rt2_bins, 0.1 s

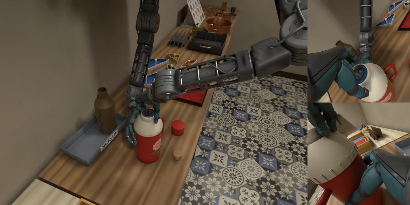R 393 83 107, -2 88 -48, 100 3 1, 96, tips 15 -14 122, 21 102 125, 4 100 126, -12 96 123. L 391 106 247, 1 1 -100, 8 100 1, 70, tips 15 -4 124, 24 -89 125, 6 -89 125, -10 -40 66. Base. Camera 815 550 802, -55 -55 -63, -72 70 3

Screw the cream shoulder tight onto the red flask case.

0 128 128 128 128 128 128 29 128 128 128 128 128 128 128 128 128 128 129 127 128 128 128 128 128 155 70 128 128 128 128 128 128 128 128 128 128 128 128 128 128 128
